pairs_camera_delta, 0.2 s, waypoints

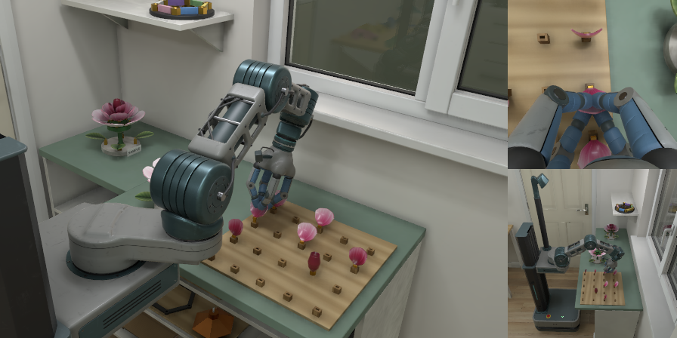R 21 92 1329, -33 92 22, -14 -28 95, 5, tips 0 -10 155, 10 0 157, 0 13 156, -13 0 158. Base. Camera 771, 4 -88 -47

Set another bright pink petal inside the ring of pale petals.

position x=+0 y=-8 z=-4 rotation rx=-0.2 ry=+0.0 rz=+0.1 grip=-5 thumb thumb_x=+0 thumb_y=+17 thumb_z=-11 index index_x=-30 index_y=+0 index_z=-22 middle middle_x=+0 middle_y=-28 middle_z=-20 ring ring_x=+33 ring_y=+0 ring_z=-23 | base forward=+0 left=+0 turn_left=+0.0
